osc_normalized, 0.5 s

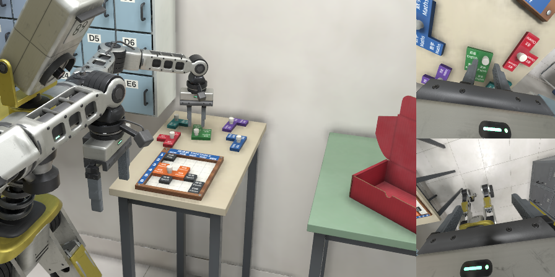R 303 -158 1110, 0 0 -100, 0 -100 0, 110. L 209 686 859, 0 0 -100, -97 -26 0, 34. Base. Camera 747 -1018 1709, -25 86 -45, 96 29 2

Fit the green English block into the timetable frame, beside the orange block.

[0.000, 0.000, 0.000, 0.000, 0.000, 0.000, -1.00, -0.001, 0.002, -0.166, 0.000, 0.000, 0.000, 0.38, 0.000, 0.000, 0.000]
